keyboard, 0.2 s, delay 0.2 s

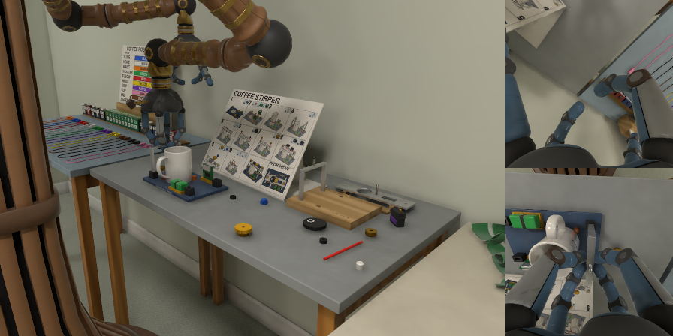R -276 337 1270, 1 100 1, -2 -1 100, 16, tips 0 -17 179, 19 6 178, 4 20 178, -15 -4 177. L -242 183 1577, 0 100 0, -76 0 -65, 30, tips 0 25 163, 146 0 158, 0 -25 163, -143 0 160. Base. Camera 452, 0 31 95, 100 -1 0

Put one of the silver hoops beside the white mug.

R> r9 z22 thumb 0 -12 0 index 11 -3 1 middle -2 11 1 ring -11 2 2
